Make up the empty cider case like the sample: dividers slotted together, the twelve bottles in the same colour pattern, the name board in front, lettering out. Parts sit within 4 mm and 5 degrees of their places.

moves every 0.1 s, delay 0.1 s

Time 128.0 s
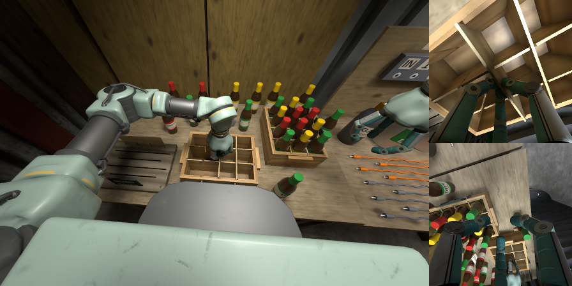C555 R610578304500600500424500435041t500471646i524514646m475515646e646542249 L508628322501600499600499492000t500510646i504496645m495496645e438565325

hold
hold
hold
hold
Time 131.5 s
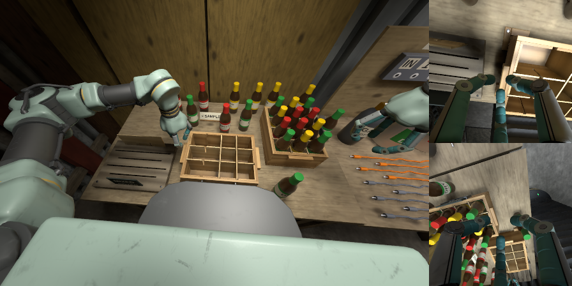C555 R610577304500600500424500435041t500471646i524514646m475515646e647541249 L466616333501600500580500559023t500519646i517490647m483490647e399559311

L447499512500474500500
L447499512500475500500
L448499512500475501500
L448499512500475501500
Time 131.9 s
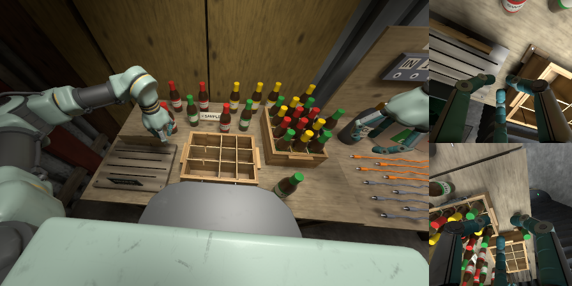C555 R610577304500600500424500435041t500471646i524514646m475515646e647541249 L450616337501600500560500580023t500519646i517490647m483490647e388559302

L448499513500474501500
L448499513500474500500
L448499513500474500500
L450504511500476500500
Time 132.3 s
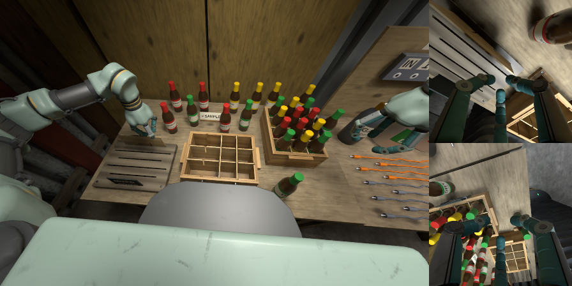C555 R610577304500600500424500435041t500471646i524514646m475515646e647541249 L434616341500600500536500593023t500519646i517490647m483490647e380558295

L455511510500479501500
L466520507500484501500
L480526505
L491529501500495500500
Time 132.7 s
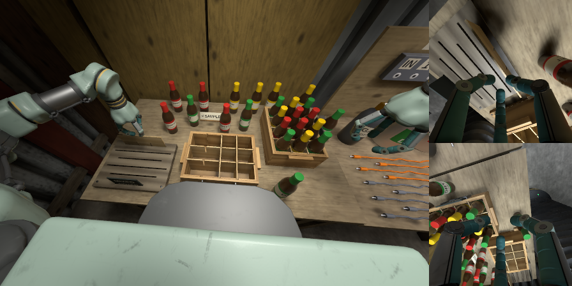C555 R610577304500600500424500435041t500471646i524514646m475515646e647541249 L419619345500600499512501599023t500519646i517490647m483490647e376559289

L497529500
L499524499
L500515499
hold
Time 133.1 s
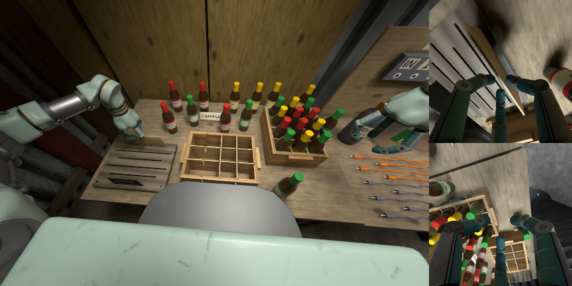C555 R610577304500600500424500435041t500471646i524514646m475515646e647541249 L417628346500600499507501600023t500519646i517490647m483490647e376563288

hold
L500499499
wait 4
L501499499
hold
hold
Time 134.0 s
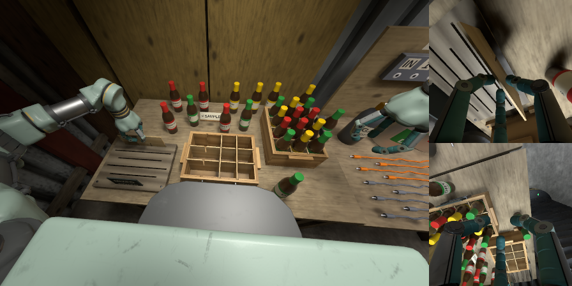C555 R610577304500600500424500435041t500471646i524514646m475515646e647541249 L417630346500600499507501600023t500519646i517490647m483490647e377564288

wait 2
Rt500496500i504502500m496502500 Lt500496501i495503500m505503500
hold
Lt500496500i495503500m505503500
Lt500494500i495503500m505503500
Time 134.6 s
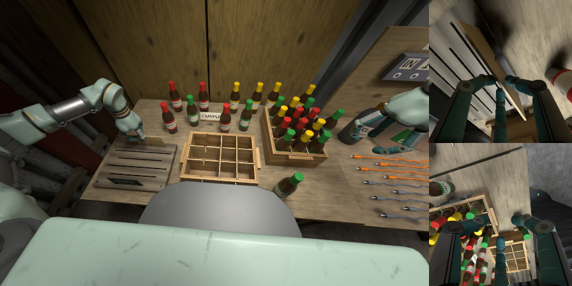C555 R610577304500600500424500435047t500468646i527516646m473516647e647541249 L417630346500600499507501600017t500517647i514492647m486492647e377564288

Lt500494500i495503500m505503500
Lt500495500i495503500m505503500
Lt500500499i499501499m506503499
Lt500497499i498502499m503502499
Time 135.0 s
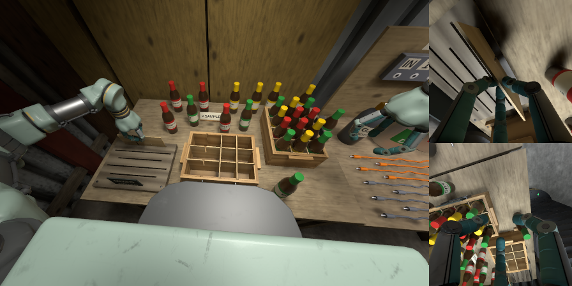C555 R610577304500600500424500435050t500467646i528516647m471517647e647541249 L417630346500600499507501600006t500512648i509494648m491494648e377564288

Lt500486493i485509490m514509490
Lt500475485i473516478m525516478
Lt500469478i467521468m532520468
Li468520468m532520468
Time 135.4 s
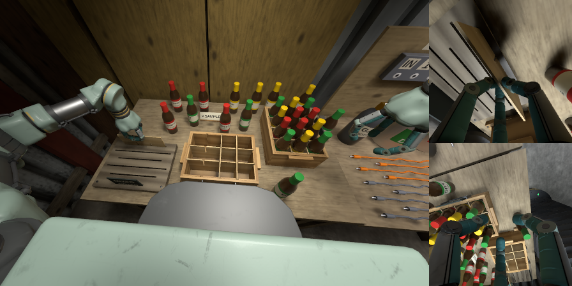C555 R610577304500600500424500435050t500467646i528516647m471517647e647541249 L417631346500600499507501600000t500510646i505496645m495496646e377564288

R498496507501501500500 L500492499t500471480
R494492522504502500500 L500482499
R490488540507504499500 L500467499
R486486556510506499500 L499452499
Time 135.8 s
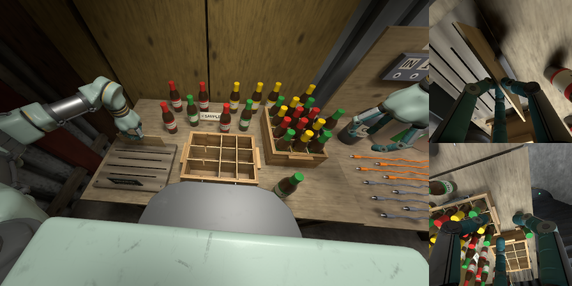C555 R609576308500600502424502435050t500467646i528516647m471517647e646541251 L417628346500600499507500600000t500509646i505496645m495496645e376563288

R484488565511506499500 L499440499
R483490570512507499500 L499431499
R483493571513507499500 L505432497500503500500
R483495571513507499500 L515438494500509500500
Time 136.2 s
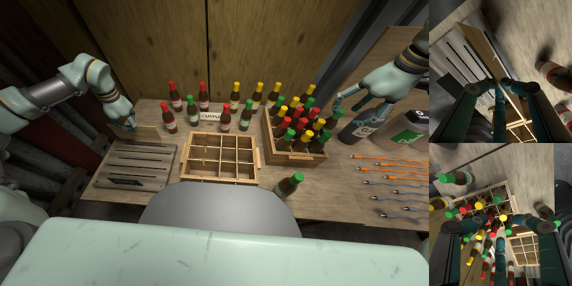C555 R605573329502599513419509441050t500467646i528516647m471517647e642540265 L417610346500600500507500600000t500509646i505496645m495496645e376556288

R483497571513507500500e471514550 L526454491499516500500
R483499571513506500500 L535471489499521500500
R483500572514506500500 L540487488499524499500
R483500572514506500500 L542495487499525499500
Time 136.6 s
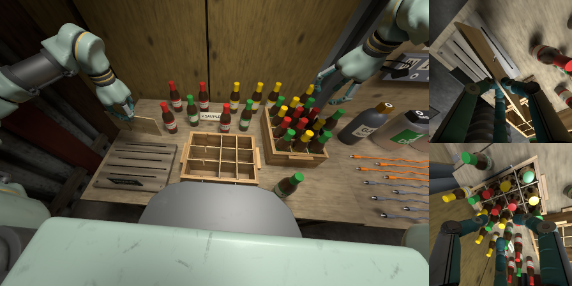C555 R599572352504597526415517449050t500467646i528516646m471517647e633543280 L425596343500600499524501597000t500509646i505496645m495496645e377548291

R483500572514507500500 L543498487499525499500
R483500571514507500500 L543498486499525499500
R483506570513507500500 L543498486499526499500
R484514569513506500500 L542498486499526499500
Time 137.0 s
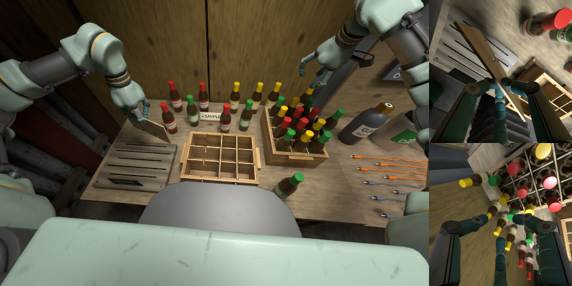C555 R594573376506592539412523458050t500467646i528516646m471517647e621547294 L438595339501600498550502587000t500509646i505496645m495496645e382547297

R485526564513505500500 L543499487499526499500
R487538558512505500500 L543499487499525499500
R489549550511504501500 L543499487499525499500
R491557543509504501500 L543498486499525499500
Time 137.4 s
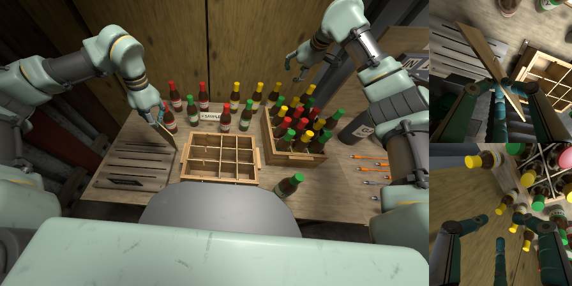C555 R589581396508587549410527467050t500467646i528516646m471517647e608553304 L452595335501600497572502569000t500509646i505496645m495496645e389546303

R493557534507503500500 L543498486499526498500e530503523
R495551525506502500500 L543498486499526498500
R496537516 L542499486499526498500
R498521508 L542499486499525499500
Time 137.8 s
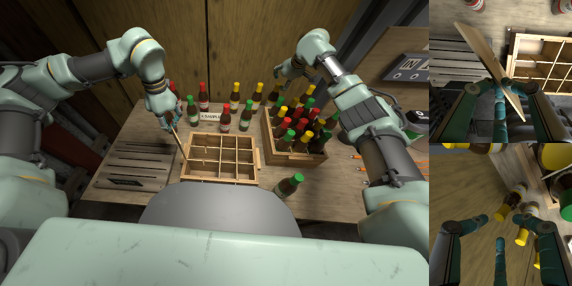C555 R586599408509583555408528472050t500467646i528516646m471517647e599563308 L465596331501600495589501546000t500509646i505496645m495496645e398546310

L542499486499525499500
L543498487499525499500
R500499498501500500500 L543499487499525499500
L542501487499525499500
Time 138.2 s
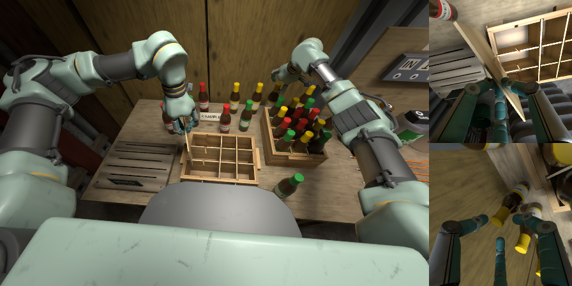C555 R586603410509582556408529472050t500467646i528516646m471517647e597566308 L479596327500600494598501520000t500509646i505496645m495496645e409546317

L537506488500522499500
L529513490500518499500
L519516493500512499500
hold
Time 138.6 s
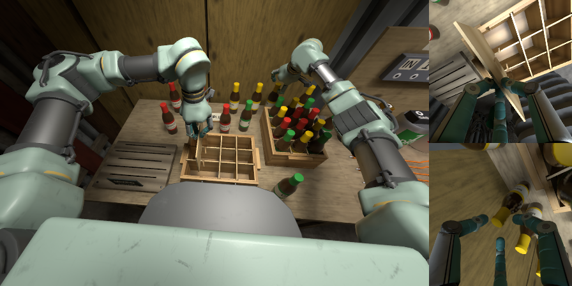C555 R586603410509582557408529472050t500467646i528516646m471517647e597566308 L490598324499600493600500496000t500509646i505496645m495496645e420545322

hold
hold
hold
hold
hold
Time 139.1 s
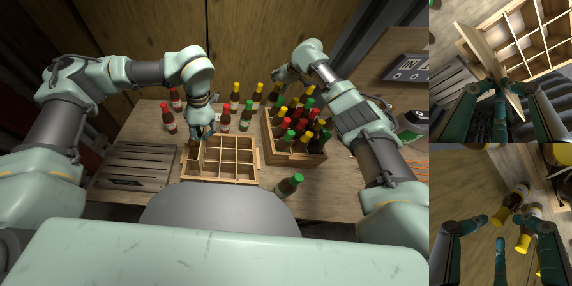C555 R586603410509582557408529472050t500467646i528516646m471517647e597566308 L492601324500600493600500493000t500509646i505496645m495496645e422547323

hold
R499497498
hold
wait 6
R500509503 L500503498
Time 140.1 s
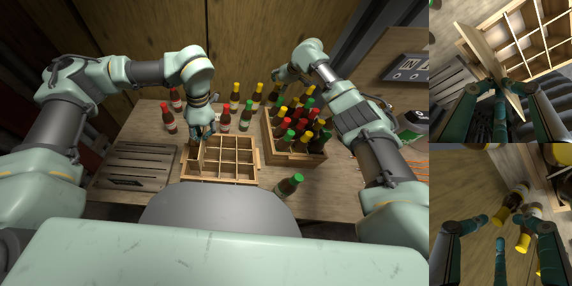C555 R586603410509582557408529472050t500467646i528516646m471517647e597566308 L492601324500600493600500493000t500509646i505496645m495496645e422547323

R502519508 L501506498500501501500
R502526513 L501508498
R502524514500501500500 L501508499
R501516510 L500507499500500500500
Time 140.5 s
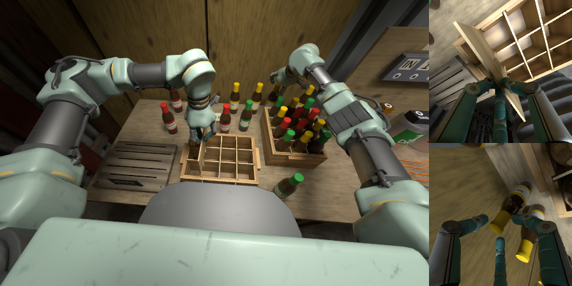C555 R587609413508582557408529472050t500467646i528516646m471517647e594567309 L492603324499600493600501492000t500509646i505496645m495496645e423548323

L499506499
L499504499
R500498497 L500504500
L500503501
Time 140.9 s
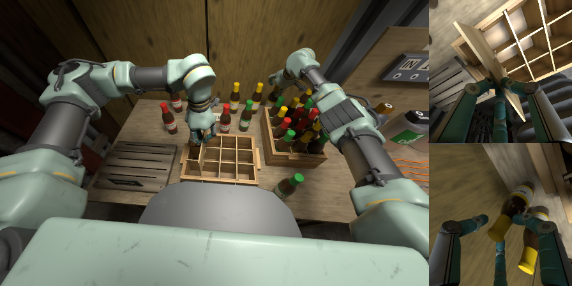C555 R587612415509582557408529473050t500467646i528516646m471517647e590567311 L492605324499600493600500492000t500509646i505496645m495496645e423550323

L500504501501500500500
L500504499503500499500
L499505497504500499500
L499506495505500499500
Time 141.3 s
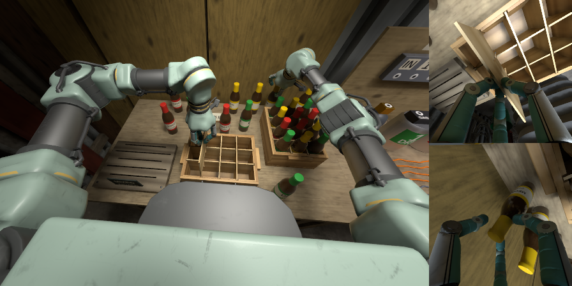C555 R587612415509582557408529473050t500467646i528516646m471517647e590567311 L492607324499600494600500492000t500509646i505496645m495496645e423551323

L499508494505500500500
L499510495504500500500
L499513495
L499519497
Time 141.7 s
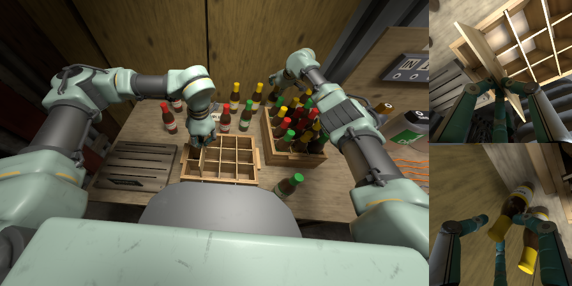C555 R587612415509582557408529473050t500467646i528516646m471517647e590567311 L492610323500600499600500492000t500509646i505496645m495496645e423552323

L499524497e499523498
L500530498e500524498
L500533498e500527497
L500533499
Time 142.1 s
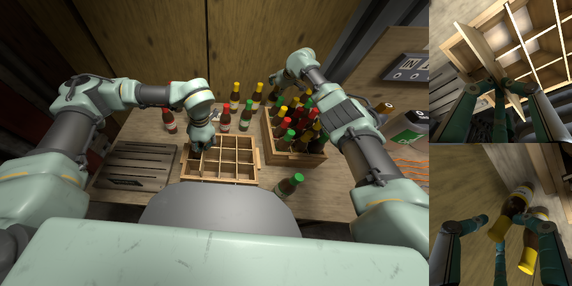C555 R587612415509582557408529473050t500467646i528516646m471517647e590567311 L492617322500600500600500492000t500509646i505496645m495496645e422557322

L499531499
L499526498
L499520499
L500513499
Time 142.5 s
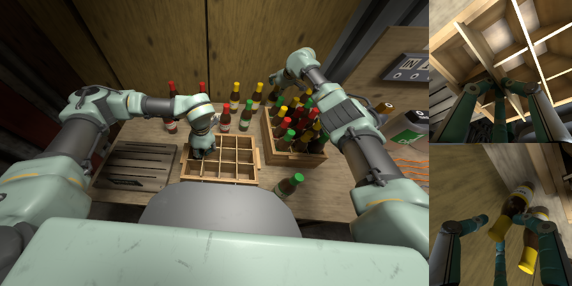C555 R587612415509582557408529473050t500467646i528516646m471517647e590567311 L492627322500600499600500492000t500509646i505496645m495496645e422564321

L500507499
hold
hold
hold
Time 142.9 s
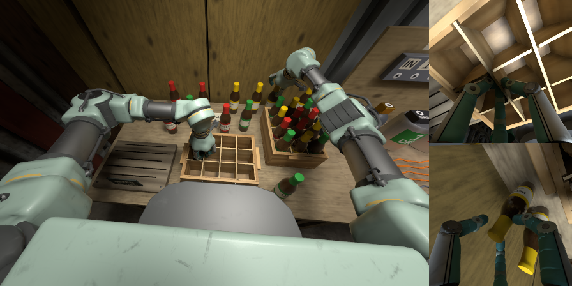C555 R587612415509582557408529473050t500467646i528516646m471517647e590567311 L492630322500600500600500492000t500509646i505496645m495496645e422567320

Rt500508500i493496500m507496500 L499500499t500485492i482511487m518511487
Rt500512500i490494500m510494500 Lt500500499i499500500m501500500
Rt500512500i490494500m510494500 Lt500501500i501499500m499499500
Rt500502499i497498499m503498499 Lt500502500i502499500m498499500
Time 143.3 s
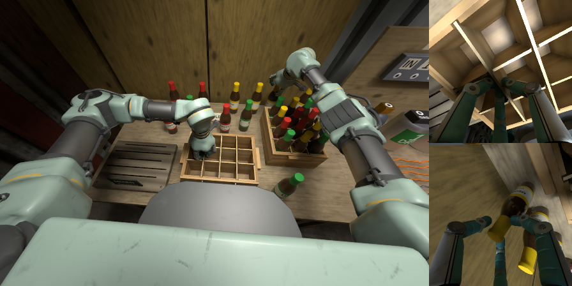C555 R587612415509582557408529473034t500476647i523513647m478513647e590567311 L492630322500600500600500492002t500511647i506495646m494495646e422567321

Rt500501498i495497497m504498497 Lt500503500i503499499m497499499
Rt500506498i491495497m508496497 Lt500508500i507497500m492496500
Lt500515499i513494500m483492500
Ri492496498m507496498 Lt500511500i514493501m480491501
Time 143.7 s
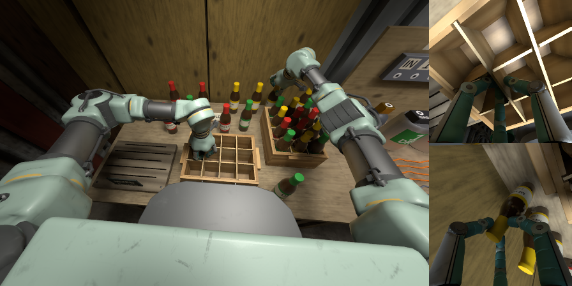C555 R587612415509582556408529473028t500478646i519511646m481511646e590567311 L492630322500600500600500492009t500517647i508493645m493493644e422567320

Rt500506498i491495496m508495497 Lt500506500i517493502m477491502
Rt500507497i490494495m509494496 Li520493504m475491504
Rt500508497i489493495m511494496 Li522493505m473491505
Rt500509496i488493494m512493494 Li524493506m472491507
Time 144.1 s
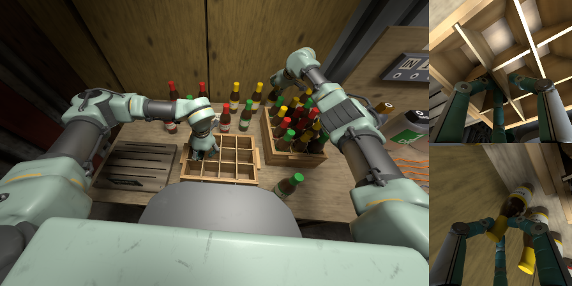C555 R587612415509582556408528473026t500479646i518511646m481511646e590567311 L492629323500600500600500492021t500526647i509489642m490489641e422566321

Lt500499500i525493506m471491507
Rt500511495i488492494m514492493 L498505498i525494505m472492506
Ri487492494m515491492 L498506498i523495505m473494506
Rt500512495i486491493m516491492 L498505498i524496505m472494506
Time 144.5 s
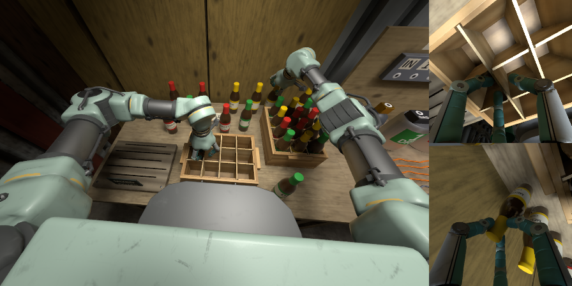C555 R587612415509582556408528473025t500479646i517510646m482511646e589567312 L492628323499600500600501492029t500525647i516486644m484485643e423566321

Rt500513494i485491493m517490491 L498496498i526496505m471494506
Rt500514493i485491492m518490490 L498482497i526496505m471495506
Rt500515493i485491492m519489489 L498470500500498499500i526497504m471496505
Rt500516492i484490491m520488488 L498463505501494498500i522497503m474498504
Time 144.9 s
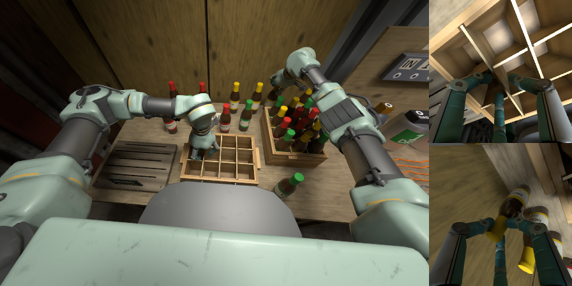C555 R587611415509582556408528473024t500480646i516510645m482510646e590567311 L492626323499600500600501492040t500525647i525486647m475484647e423564321

Ri483490490m521488488 L498465512502488498500i516498502m481500502
Rt500517492i482489490m521487487 L498475519504483498500i491502499m510504499
R499491496500500500500t500518491i481489489m522486486 L498484525504478498500i482503498m521505497
R499476493499500500500t500519491m523486486 L498490529505476497500i481503497m521504497
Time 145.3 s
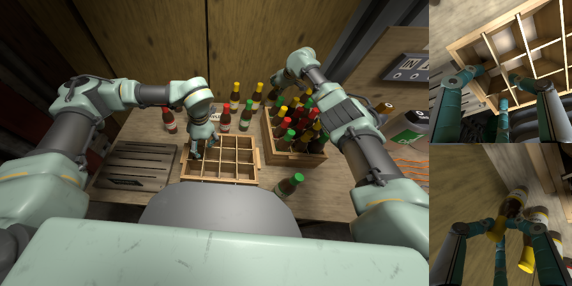C555 R587611415509582556408528473023t500480646i516509645m482510646e590567311 L492616327501600502600499505056t500525647i537485649m461484650e422558322

R498457487497500500500t500520490i481488489m524485485 L498491530505475497500i489502498m513503497
R496437481495500501500i480488488m524483484 L498491529505475497500
R495426473493500501500t500520489i480489487m524481482 L497490528505475497500
R494422470491499502500t500521489i479488487m525481482 L497489528505475496500m501500500
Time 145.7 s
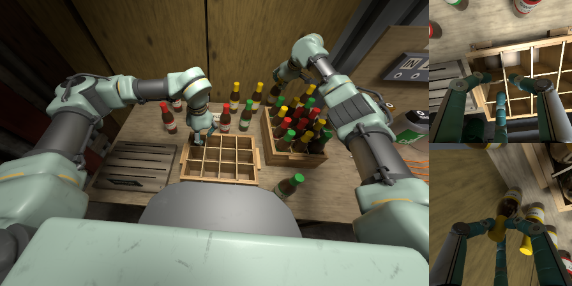C555 R587600411508585553408527472022t500481646i515508645m483512646e592563310 L491614336502600507595495531035t500525647i523487647m477488647e420558321

R495421470491500501500t500522488i478488486m526480481 L497489529505475496500
R494422471490500501500t500522487i477488485m527479479 L497489529504475495500e502505500
R493423472490500501500t500523487i477487485 L497488529504476495500e502506500
R492424471490500502500t500524486i476487484m528478478 L497488529504476495500
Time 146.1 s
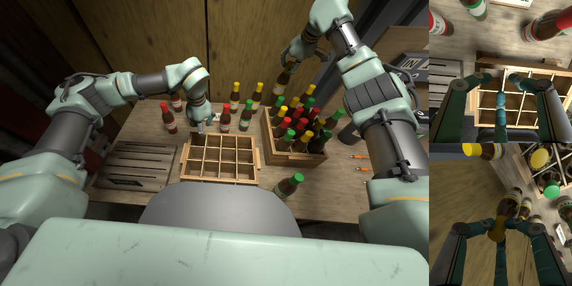C555 R585576403507590544407522470021t500481646i514508645m483511646e594550311 L491610346504599513582489556035t500525647i522487647m478488647e420558321

R485431466491500502500i476486483m529478476 L497487529505476495500
R474442458493500501500t499525485i475486483m530477475e497466497 L498487529505475495500
R461459452495499501500t499526484i475486482m531476474e508481493 L498487528505475494500
R451476448t499527483i474486481m531476473e515488492 L498488529504476494500
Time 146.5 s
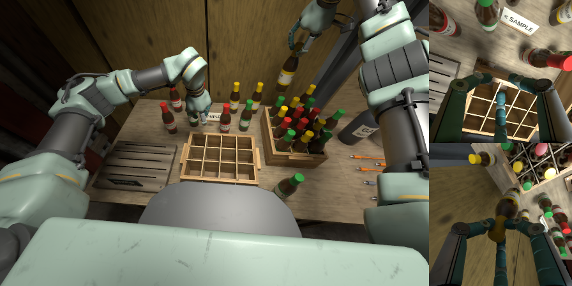C555 R580556392506593535407518468021t500481645i513508644m483511646e592536311 L490607356505598519564482575035t500525647i522487647m478488647e421558321

R445489447t499527483i473485480m532475472 L497489529504476493500e505496502
R442495446499500500500 L497491529504476493500e505495502
R441499446 L497492529504476493500
R440499445t499528483m533475471 L497493529504476492500e508498503
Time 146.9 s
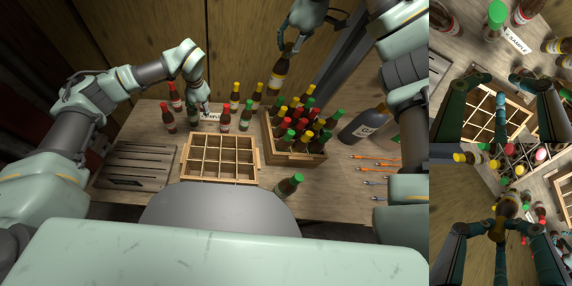C555 R564552377505594534407518467020t500481645i513508644m482511646e598532308 L489604366506597524540475588035t500525647i522487647m478488647e422558322

R440499445 L497494529504476492500e509499503
R440499446t499528482i474486481 L497495529504476491500e507501502
R440499446 L498497529504476491500e510501503
R441499446 L498498529504476491500e510500503
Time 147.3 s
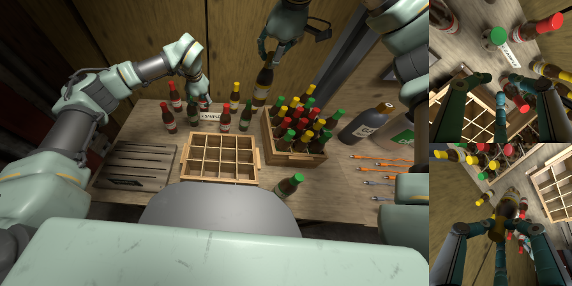C555 R545552360506594534407518467020t500481645i513508644m482511646e598526307 L489602376508595530513469594035t500525647i522487647m478488647e424557322

R441499447t499528482i475486482m532474471 L498499529503477491500e510502502
R442501447 L497498529503477490500e511501503
R450512455 L498498529503477490500e511501502
R464529466 L498498529504477490500e513502503
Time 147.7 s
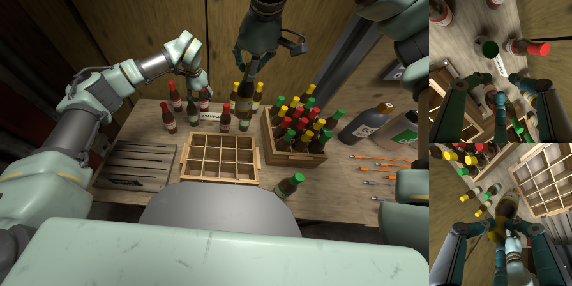C555 R527553344505594534407517467020t500481645i513508644m482511646e590517307 L488602386509593535485467593035t500525647i522487647m478488647e427557323

R479544480t499528482i476486483 L498499529504477490500
R492553490 L498499529504477490500e514502503
R498550496 L499500529503477489500e516503503
R500541497t499528482i477487484 L499498529503477489500e518502503
